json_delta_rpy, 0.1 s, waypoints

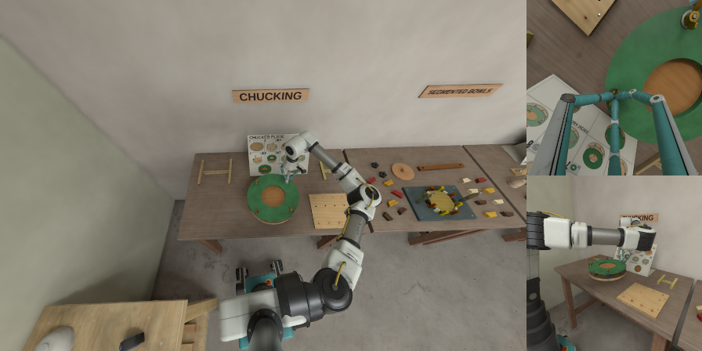R 585 -251 113, 0 0 -100, -9 100 0, 3, tips 0 -8 197, 7 4 197, -6 5 197. Base. Head -10 58. Camera 88 -21 1009, 52 -9 -85, -17 -98 0

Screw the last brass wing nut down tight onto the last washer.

{"arm": {"position": {"x": -0.7, "y": 0.0, "z": -1.0}, "rotation": {"roll": 0.0, "pitch": 0.1, "yaw": -35.2}, "grip": 0.18, "thumb": {"thumb_x": 0.0, "thumb_y": 22.1, "thumb_z": -10.0}, "index": {"index_x": -28.8, "index_y": -17.4, "index_z": -15.8}, "middle": {"middle_x": 28.7, "middle_y": -17.7, "middle_z": -15.5}}, "base": {"forward": -0.2, "left": 0.7, "turn_left": 0.0}, "head": {"pan": 0.7, "tilt": 0.2}}
